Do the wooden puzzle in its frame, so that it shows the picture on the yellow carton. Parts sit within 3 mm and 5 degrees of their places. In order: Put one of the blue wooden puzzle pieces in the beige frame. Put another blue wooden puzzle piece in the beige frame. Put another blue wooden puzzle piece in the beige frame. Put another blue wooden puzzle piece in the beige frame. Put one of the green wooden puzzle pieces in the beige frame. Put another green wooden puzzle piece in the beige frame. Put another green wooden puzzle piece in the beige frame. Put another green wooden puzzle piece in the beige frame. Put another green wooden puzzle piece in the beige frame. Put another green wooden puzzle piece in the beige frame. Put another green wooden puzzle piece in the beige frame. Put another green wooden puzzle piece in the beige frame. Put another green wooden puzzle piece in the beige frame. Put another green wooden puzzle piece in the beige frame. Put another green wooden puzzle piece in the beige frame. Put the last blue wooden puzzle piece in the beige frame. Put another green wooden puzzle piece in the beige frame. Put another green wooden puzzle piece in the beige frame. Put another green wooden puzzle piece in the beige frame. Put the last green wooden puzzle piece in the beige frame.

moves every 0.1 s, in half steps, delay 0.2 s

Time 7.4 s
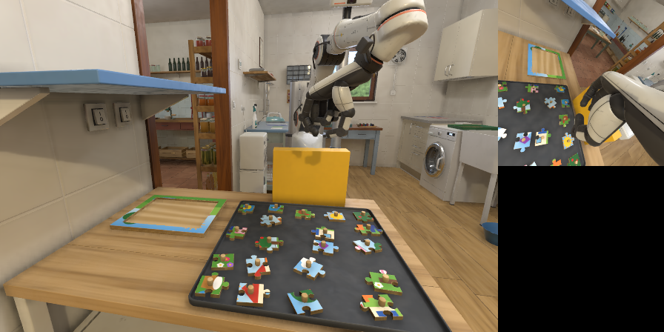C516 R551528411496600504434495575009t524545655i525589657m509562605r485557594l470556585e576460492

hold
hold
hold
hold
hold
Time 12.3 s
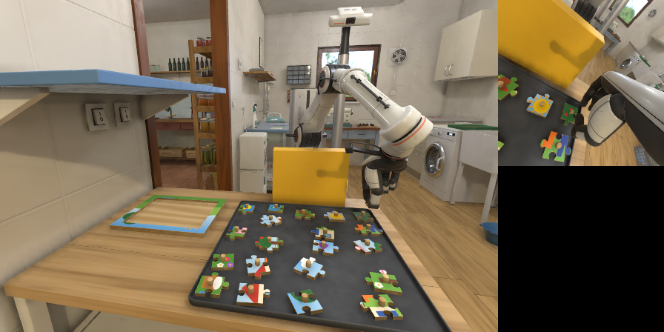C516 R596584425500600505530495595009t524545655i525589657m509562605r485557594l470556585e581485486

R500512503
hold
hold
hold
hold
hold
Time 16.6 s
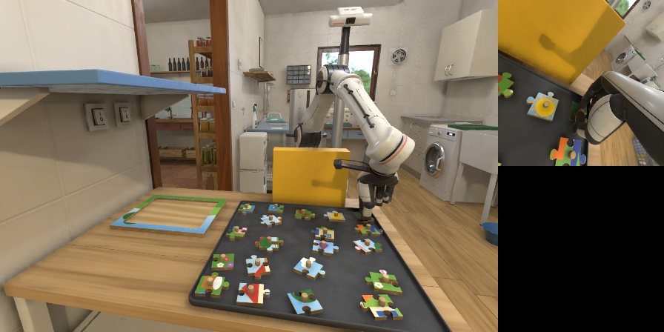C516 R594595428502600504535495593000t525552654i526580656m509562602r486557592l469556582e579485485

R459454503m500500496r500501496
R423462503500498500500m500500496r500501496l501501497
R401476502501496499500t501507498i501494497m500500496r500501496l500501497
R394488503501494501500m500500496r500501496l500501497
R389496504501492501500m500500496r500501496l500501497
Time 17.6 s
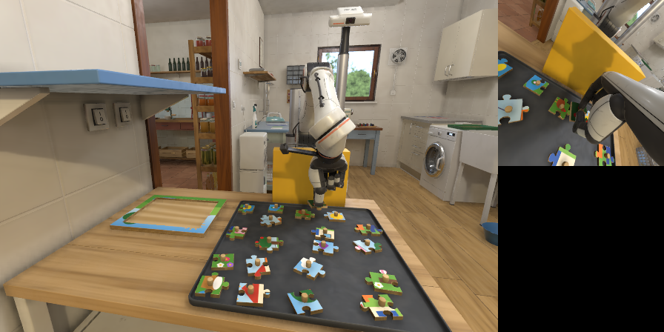C516 R553583428503600504526495596000t525552654i526579656m509563590r486559581l469559573e565483488

R391498503500484503500
R391498503501482504500
R391500503500480503500
R391500503500478503500
R391500503500476503500
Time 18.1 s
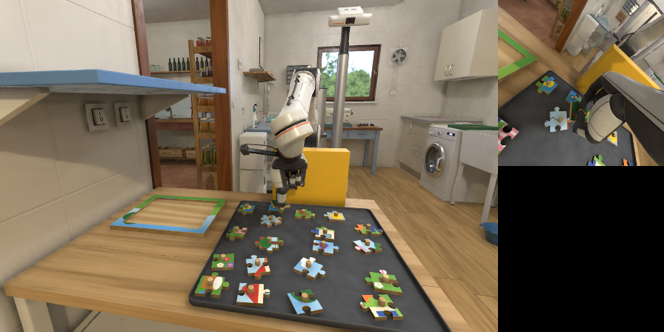C516 R523583428502600505511495599000t525552654i526579656m509564589r486561580l469559572e555488486

R394500503500476503500
R391500503498474504500
R391500503498472504500
R394500503500472503500
R392500502500470503500
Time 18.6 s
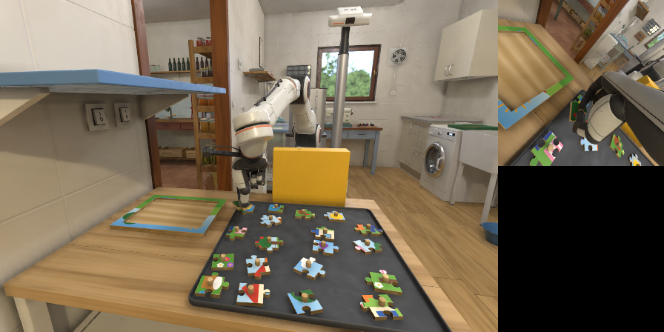C516 R493583429501600505488495599000t525552654i526579656m509564589r486561580l469559572e545494484

R390500502498468504500
R391500503498466504500
R391500503498464504500
R392502502498464504500
R392502502498462504500
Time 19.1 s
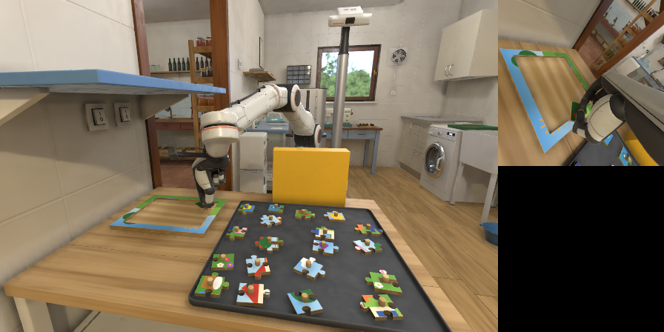C516 R464583429500600505460495592000t525552654i526579656m509564589r486561580l469559572e536501484

R390502502498460504500
R392500502498458504500
R391502500497456503500
R391502500496456504500
R395504502496458504500
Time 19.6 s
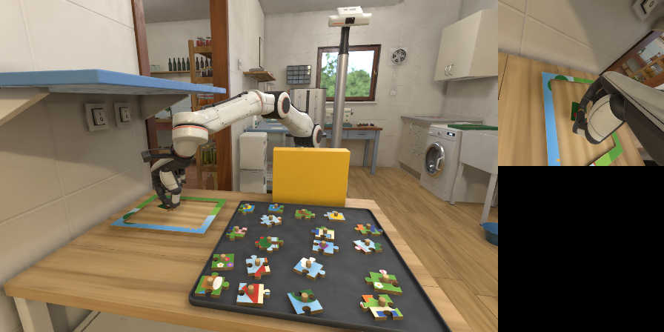C516 R434584429498600505430495571000t525552654i526579656m509564589r486561580l469559572e526508486

R411508501497462506500
R434514499497470506500
R463520499497482503500
R487524498
R497524497
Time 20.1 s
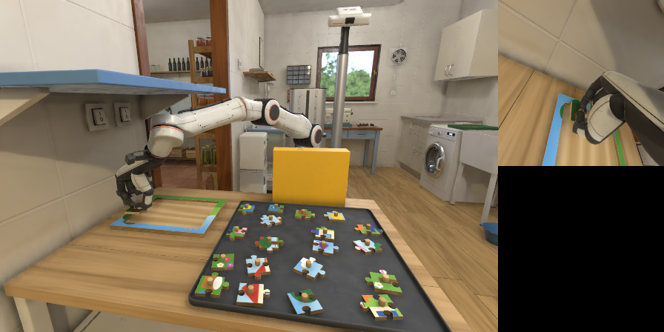C516 R411587429497600504411496544000t525552654i526579656m509564589r486561580l469559572e517514491

R501518499498500504500
hold
R501498501
hold
R501498501
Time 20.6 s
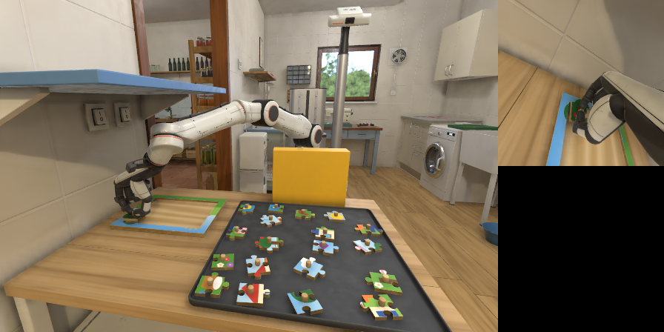C516 R410592428496600503410495543000t525552654i526579656m509564589r486561580l469559572e517515491

hold
hold
R504496502
R506496500
hold
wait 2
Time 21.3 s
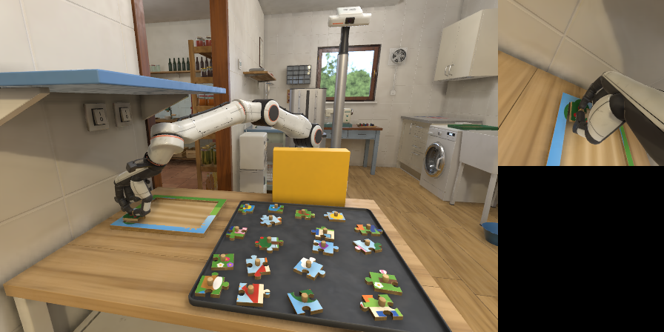C516 R410592428495600502410495543000t525552654i526579656m509564589r486561580l469559572e517515491

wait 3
R503498500500502500500
R503498500500508500500
R501502499503508500500
R503506500
R503508500
R501504501
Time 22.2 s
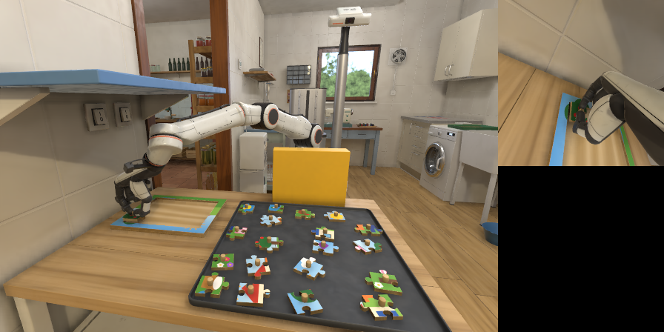C516 R410592428496600503412495547000t525552654i526579656m509564589r486561580l469559572e516519489

R503506503
R503506503
R503504500
R503504500
R501498501
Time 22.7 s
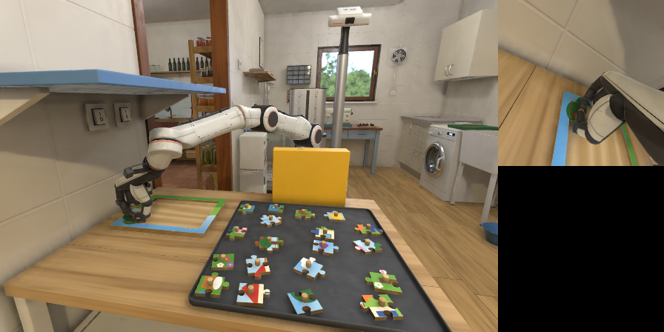C516 R410595428496600504412494547000t525552654i526579656m509564589r486561580l469559572e516520489

hold
hold
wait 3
R503498500
R501498499
hold
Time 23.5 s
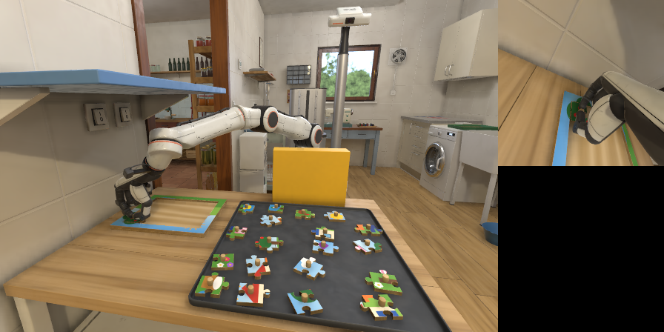C516 R410595428496600504412494547000t524552654i526579656m509564589r486561580l469559572e516521489

hold
hold
hold
R501500501
R501502501
R501504501
R501498501
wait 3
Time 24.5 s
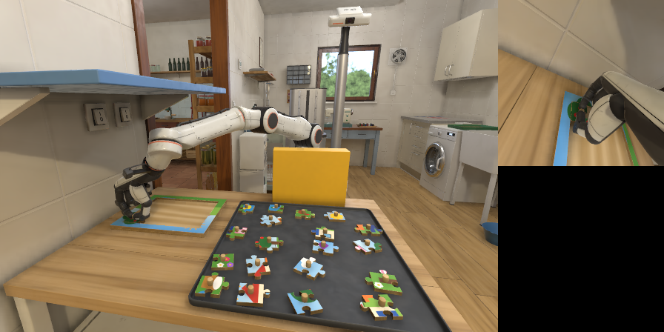C516 R410595428496600504412494547000t524552654i526579656m509564589r486561580l469559572e516522489

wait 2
R503498503t502507497
Rt501503499i500497499
R501496501t499500500i500500501
Rt500499500i500501500
R503496503t500498500i500502500
R503494503i500502499
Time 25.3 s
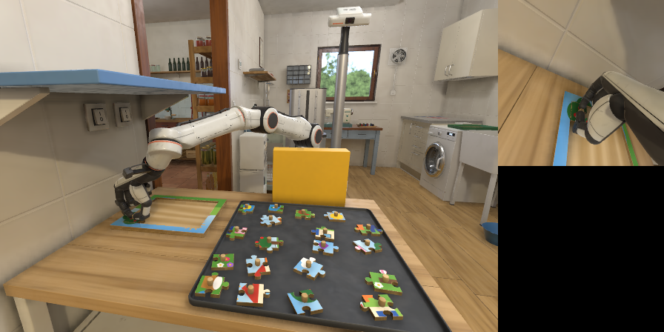C516 R410595428496600504412494547000t524552654i526580657m509564589r486561580l469559572e516522489

R503490500t500497500i500503500
R503474500t500494500i499507500m500498507r500500504l500499502
R509458497t500495500m500499508r500499506l501497507
R533452477499492501500m500500508r501495507l501498505
R562458456499482501500m500500508r500497507l501498508
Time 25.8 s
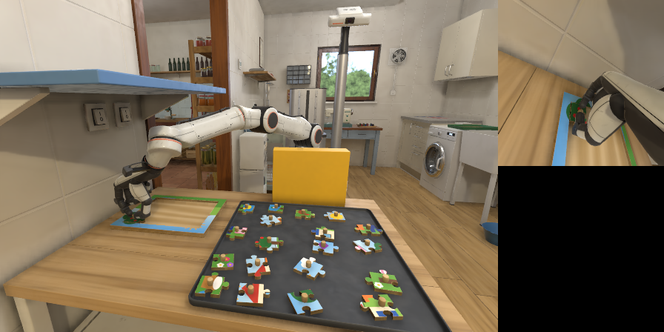C516 R410593428496600504412494547005t524547654i526585656m509563591r486561581l469559573e516521489

R581470441500478500500m500499507r500501505
R587484435500476500500m500499505r500501505l501499505
R587492435500476500500r500500503
R589490434499476499500m500500502
R589492434499476499500r500499501
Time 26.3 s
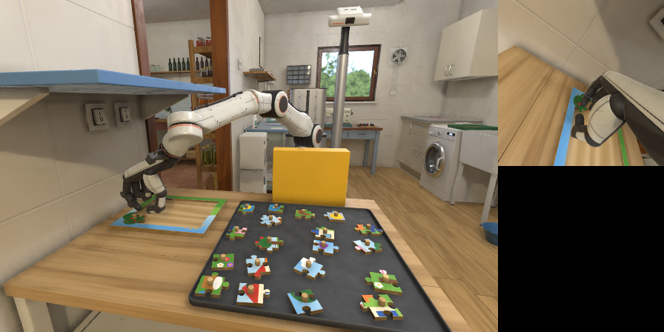C516 R426584415495600503406494533010t524544654i525589657m509562604r486559591l470556583e526505488

R587494435500476500500
R587496435499476499500
R587496432499474499500
R587498432499474499500
R587498435497476500500
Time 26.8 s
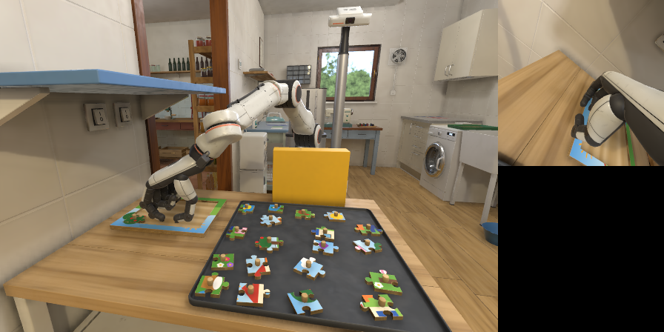C516 R450583397494600502401494510010t524544654i525589657m509562605r486557593l470555584e538497486

R589500434497476500500
R584500435499476499500
R584502435499474499500
R584502435499476499500
R587504435499476499500
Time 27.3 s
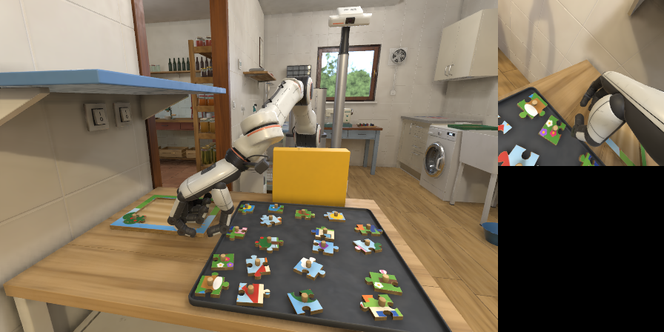C516 R475583379494600500401494486010t524544654i525589657m509562605r486557593l470555584e548496482

R583504437499476499500
R571504445499480499500
R555504457497484500500
R539502472496488498500
R526500481497492497500
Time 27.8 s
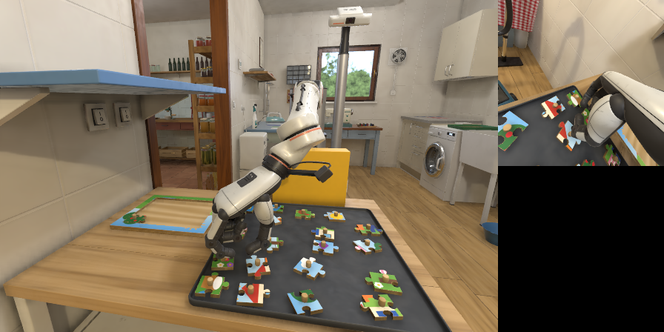C516 R497585361494600499406494465010t524544654i525589657m509562605r486557593l470555584e556500477

R513498491499496499500
R504498499
hold
hold
R499498501
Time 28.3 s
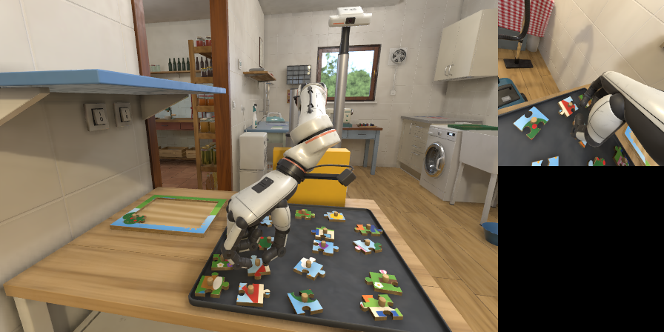C516 R504585356495600498409494459010t524544654i525589657m509562605r486557593l470555584e558501475

hold
R500494503
R500480503e499484499
R500462503e499466499
R499454501e499458499
R500462503e499464499
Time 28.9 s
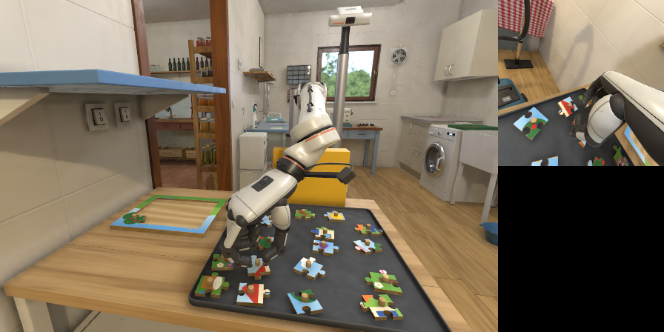C516 R504584356495600497409494459010t524544654i525589657m509562605r486557593l470555584e558500475

R501472501e499474499
hold
hold
hold
hold
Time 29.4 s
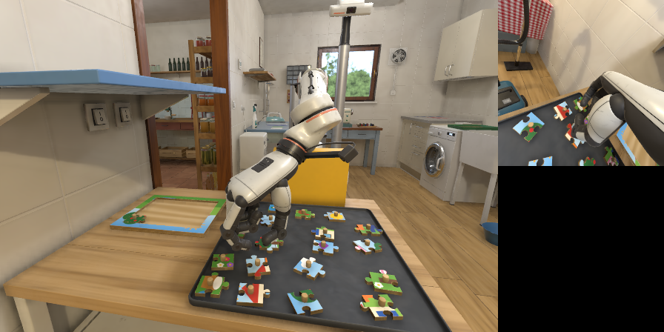C516 R504575356495600497409494459010t524544654i525589657m509562605r486557593l470555584e558491475

hold
R519500494
R540506482500498500500
R563522471
R573538467
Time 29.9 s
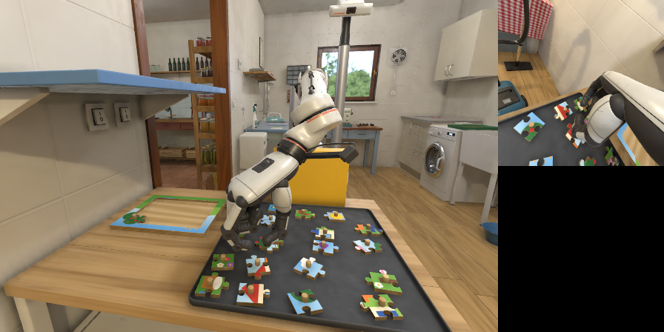C516 R505575356495600497409494459010t524544654i525589657m509562605r486557593l470555584e558492475

R566544471
R545542480
R522536491
R507530499
R499514501
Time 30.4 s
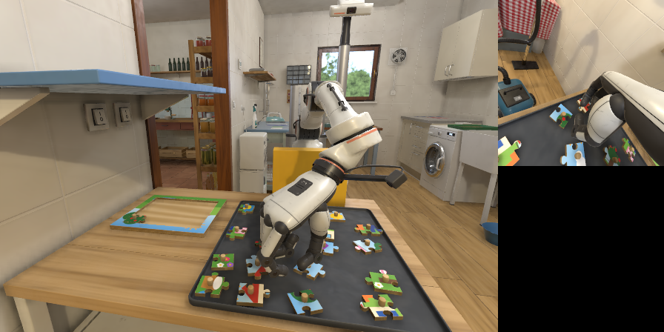C516 R522585348495600498409494458010t524544654i525589657m509562605r486557593l470555584e565501469

hold
hold
R500498503
hold
hold
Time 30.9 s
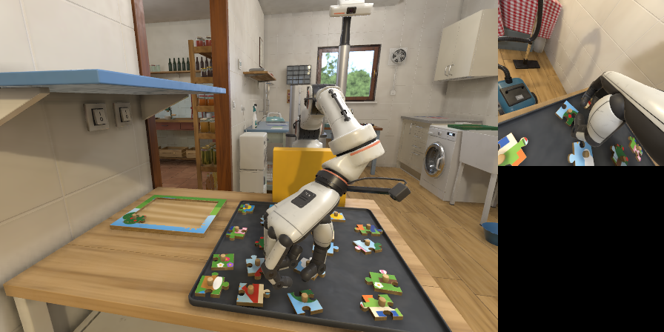C516 R523589348495600497409494458010t524544654i525589657m509562605r486557593l470555584e565503468

hold
hold
hold
hold
R497498503
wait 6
R506512492t500505500i500495500
R515524481
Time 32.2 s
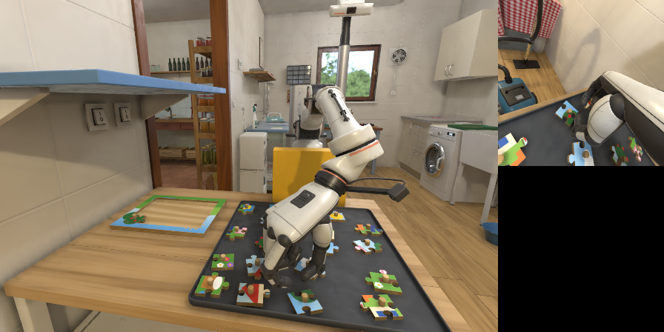C516 R522589348495600497409494458010t524544654i525589657m509562605r486557593l470555584e565503468

R516528479i500495500
R510516485t500502500i501495500
R506506495t500502500i501495500
R503500500t500503500i501495500
Rt500503500i500495500
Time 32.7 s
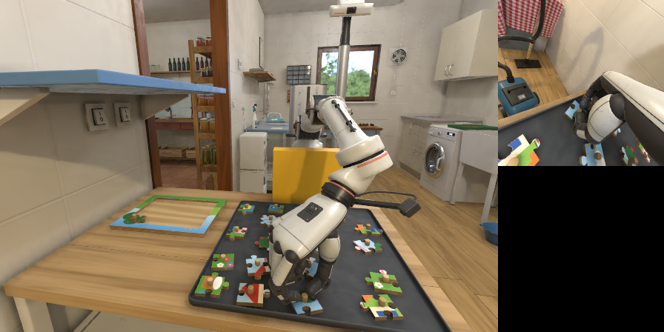C516 R525594343495600498409494458002t524549654i526583657m509562605r486557593l470555584e566512465

Rt500501499i500498498
Rt501503498i501496497m500500497r500500497l500501497
Rt501506497i501494496m500499495r500500496l501500496
R500494503r500500496l501501496
R500476503t501507497i501493497m500500495r500500496l501501496
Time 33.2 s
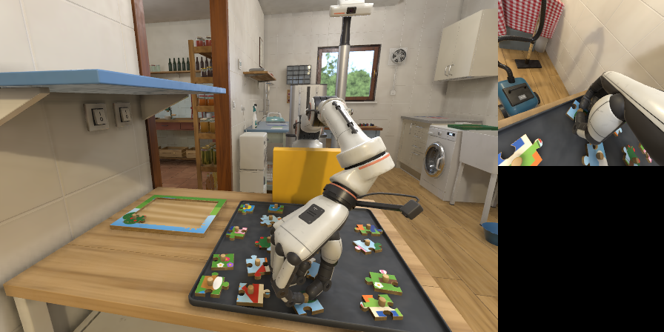C516 R526595343495600497409494458000t524550654i526579656m509562605r486557593l470556584e567513465

R494456505500498500500m500500495r500500496
R477436516500492500500m500500496r500501496l500501497
R455432528500488500500m500500496r500501496l500501497
R435434539500484500500m500500496r499501496l500501497
R426444544501480499500m500500496r499501496l500501497
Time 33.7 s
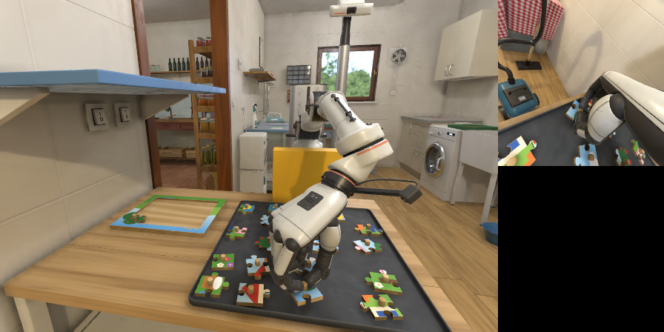C516 R524587344495600497410494456000t524551654i526578656m509561596r486557586l470557577e566506467

R422450548501478499500m500501496l500501497
R423454547500478500500r500502498l500501498
R423454547499478499500
R422456548499480499500m500502499r500502499
R419456548500478500500
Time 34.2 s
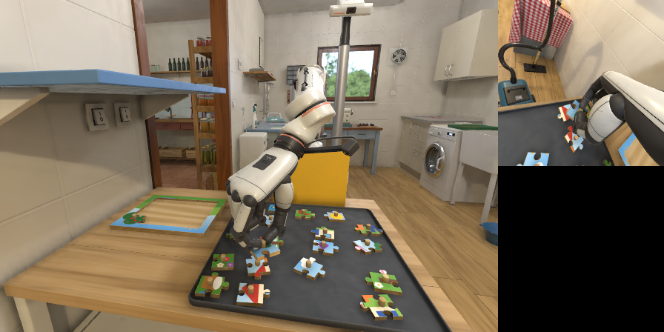C516 R504572355495600497420494440000t524551654i526578656m509562590r486559580l469559573e556486479

R422460548500478500500
R422460548500478500500
R423464547499478499500
R433470540499482499500
R446478533500486500500
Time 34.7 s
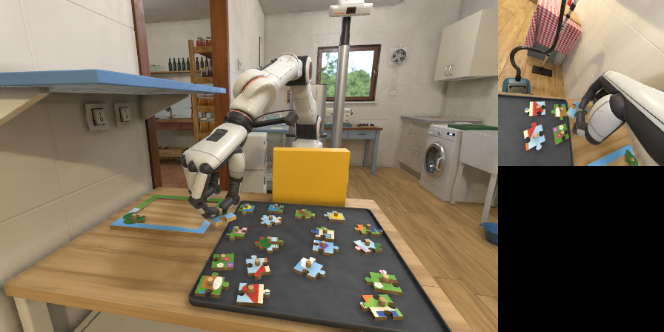C516 R482561367496600496435495424000t524551654i526578656m509564589r486561580l469559572e546477490

R462484524500488500500
R472488517500492500500
R487492509
hold
hold
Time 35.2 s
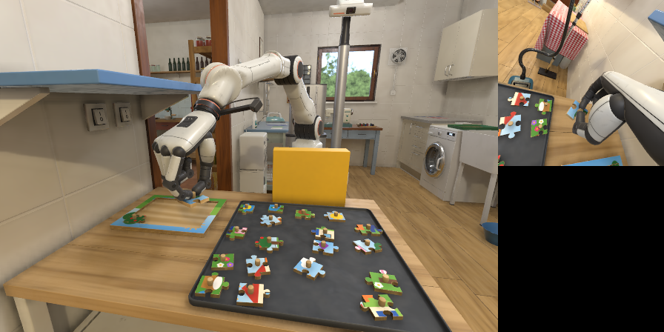C516 R468556375497600496446495416000t524551654i526578656m509564589r486561580l469559572e539477495

hold
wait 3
R504498502
hold
hold
hold
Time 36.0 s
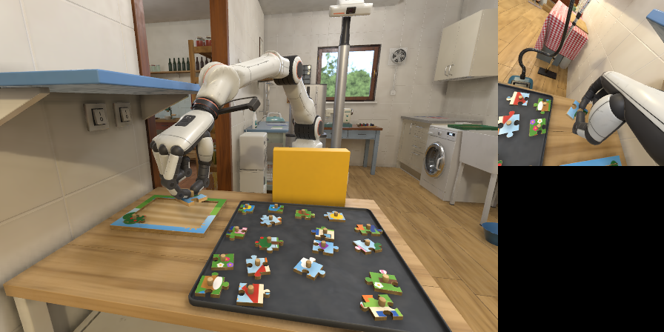C516 R468555375497600496446495416000t524551654i526578656m509564589r486561580l469559572e539476495

R501502501
R501512501e499514499
R501526501e500530500
R500540503e500542500
R500548503e499544499
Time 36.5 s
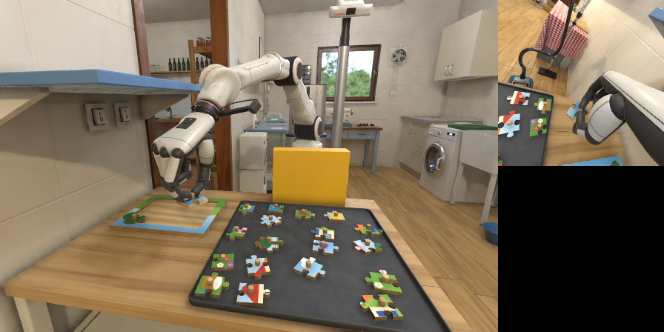C516 R468558375497600496446495416000t524551654i526578656m509564589r486561580l469559572e539477495

R501548501e499544499
R501540501e500540500
R501534501e500538500
R501532501e500538500
R501532501e500538500
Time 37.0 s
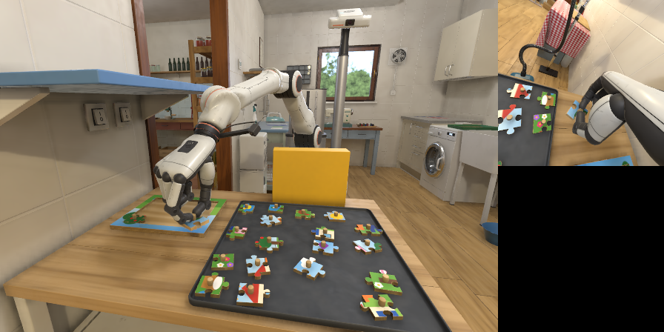C516 R468570375497600496446495416000t524551654i526578656m509564589r486561580l469559572e539489494

R501534501e500540500
R501536501e500540500
R501536501e500540500
R501534501e500540500
R500526503e501538501
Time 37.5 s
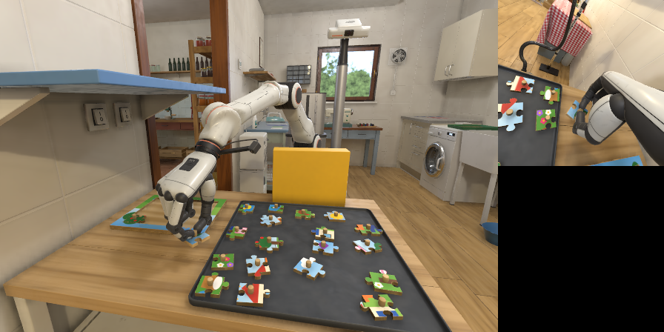C516 R468581375497600496446495416000t524551654i526578656m509564589r486561580l469559572e539499494

R500510503e501524501
hold
hold
hold
hold
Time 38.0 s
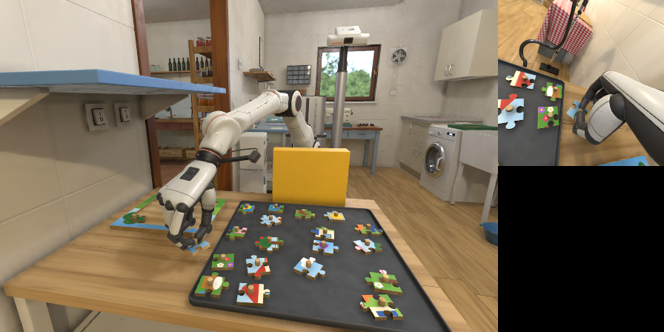C516 R468585375497600495446495416000t524551654i526578656m509564589r486561580l469559572e539506495

R484500515500494500500
R463498531500488500500
R439498549500482500500
R424498559500478500500
R416500565499476499500
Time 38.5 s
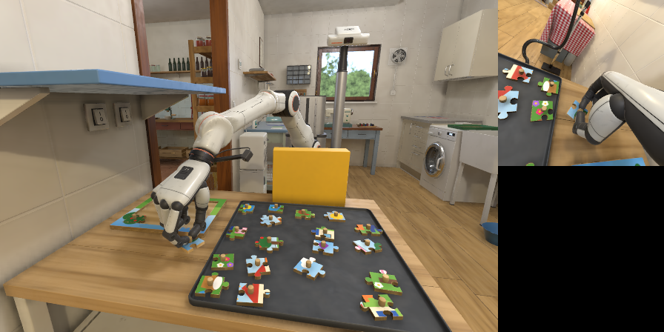C516 R463585379497600496451495413000t524551654i526578656m509564589r486561580l469559572e537506496

R414498563499476499500
R416498565499476499500
R420498566499476499500
R425498572500476500500
R432498577500476500500
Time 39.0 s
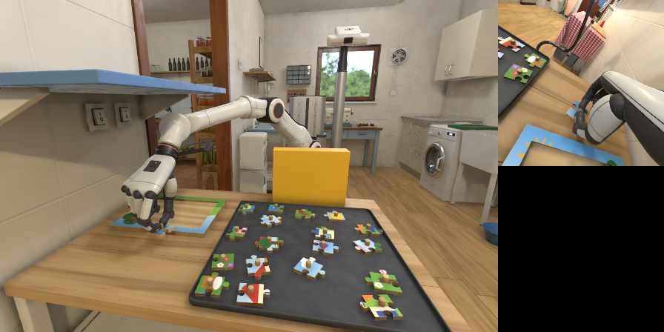C516 R439585396499600495472495404000t524551654i526578656m509564589r486561580l469559572e523513501

R443500586500476500500
R453500590500476500500
R470502580500480500500
R485508566501486499500
R497518538
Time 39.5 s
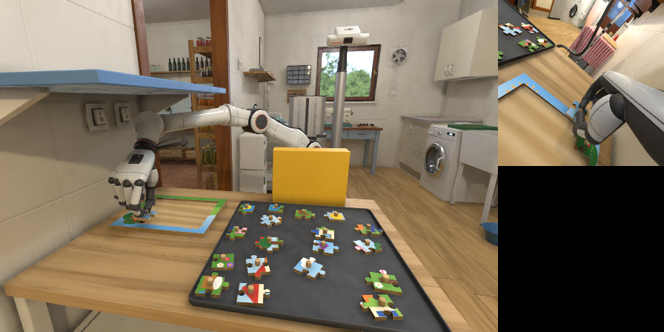C516 R422585417499600494495494400000t524551654i526578656m509564589r486561580l469559572e509524508

R502524517501498499500
R504522504
R501516501
R501506501
hold
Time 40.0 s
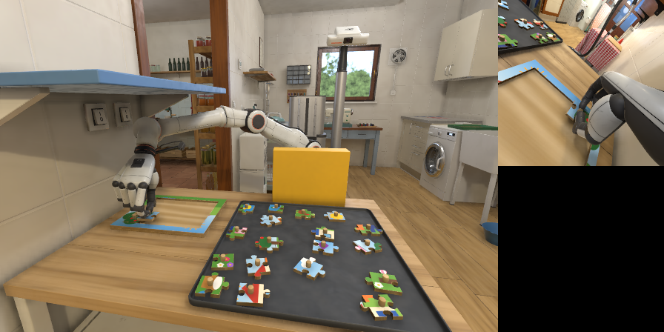C516 R421591424500600494499494400000t524551654i526578656m509564589r486561580l469559572e506524512

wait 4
R503498500
R503498500500502500500
R501500501
R501502501500502500500
R501506501
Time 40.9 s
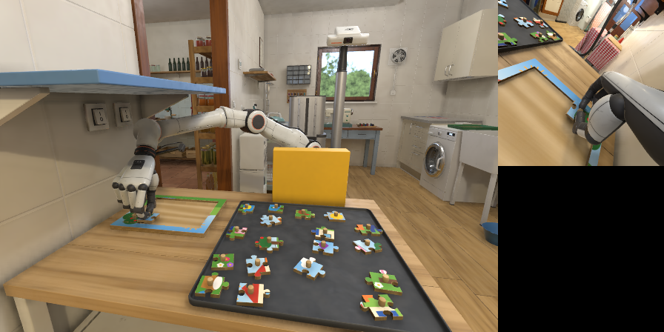C516 R421592424500600495499495400000t524551654i526578656m509564589r486561580l469559572e506524512

R503506500
R503506503
R503506503
R501504501
R503502500
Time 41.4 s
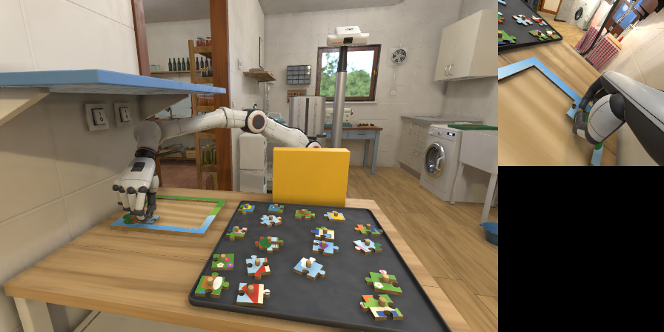C516 R421594424500600495498495400000t524551654i526578656m509564589r486561580l469559572e506524512

R503502500
R501504501
R501498501
hold
hold
hold
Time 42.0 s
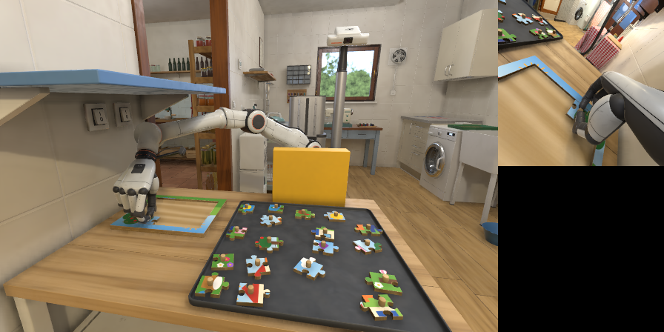C516 R421595424500600495498495400000t524551654i526578656m509564589r486561580l469559572e506524512

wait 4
R503498500
hold
hold
Rt500504499i500497499
R503496500t500500499i500499500
Rt500499500i500501500
R501494501t500499500i500502500
Rt500498500i500502500
R503490503t501497500i500503500
R503476503t500493500i499508499m500498506r500499502l501498504
R507460499499498501500t500496501i499507500m500497510r500497509l500498504
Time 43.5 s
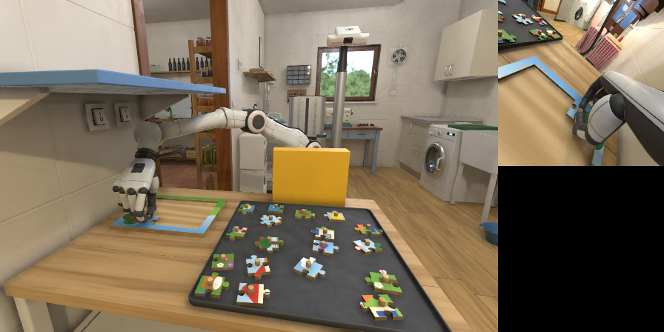C516 R421594424500600495498495400002t524549654i526581657m509564589r486561580l469559572e506524512

R531456477499488501500i499505500m500498511l501498508
R558462457500478500500m499500509r500499504l501498506
R578480446503474500500r500500503l500500504
R588492445501470501500m500500503r500500503l500500502
R594498448500470500500m500500502l500500503
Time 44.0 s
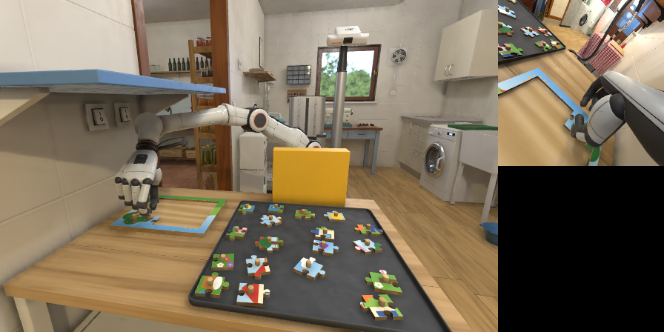C516 R427586419500600494506494400010t524544655i525589656m509561602r486558588l470556580e508523510

R595498453499472499500r500500503
R596496457499472499500r500500503l501500502
R596498462501474499500l501500501
R600498464501476499500
R600498467499478499500
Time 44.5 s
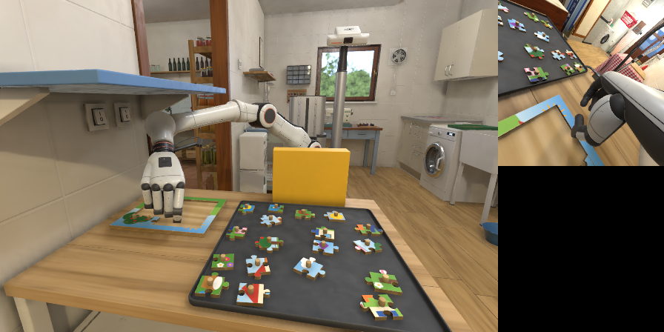C516 R452585406501600494533494406010t524544655i525589657m509561605r486557593l469556584e516517504

R600496470499478499500
R604496471500480497500
R604498474500482497500
R600498475500484500500
R600498475500484500500
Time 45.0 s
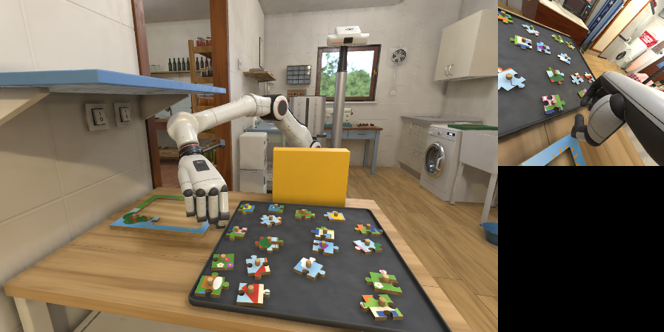C516 R480585397502600495552495415010t524544655i525589657m509561605r486557594l470556585e527510500

R601498477500486497500
R600498478500488497500
R601498480499490499500
R604496477499490499500
R601496477500492500500
